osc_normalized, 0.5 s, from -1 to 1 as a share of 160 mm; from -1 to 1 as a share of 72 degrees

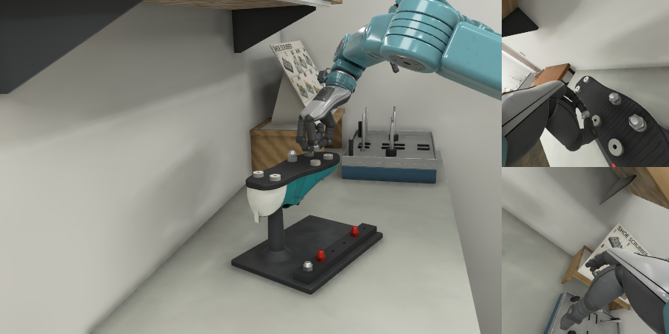R 532 -196 353, 0 0 -100, 100 0 0, 96, tips 15 -12 123, 21 106 124, 4 106 125. L 542 224 218, 0 0 -100, -33 -94 0, 5, tips 18 -32 106, 18 -60 108, 7 -45 63. Base. Camera 197 1125 470, 47 -84 -28, -88 -48 -5

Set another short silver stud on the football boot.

[0.000, 0.000, 0.000, 0.000, 0.000, 0.000, -1.00, 0.000, 0.000, 0.000, 0.000, 0.000, 0.000, 0.000, 0.000, 0.000, 0.000, -0.001, -0.114, 0.000, 0.000, 0.000, 1.00, 0.000, 0.000, 0.000, 0.000, 0.000, 0.000, 0.000, 0.000, 0.000, 0.000, 0.000, 0.000]
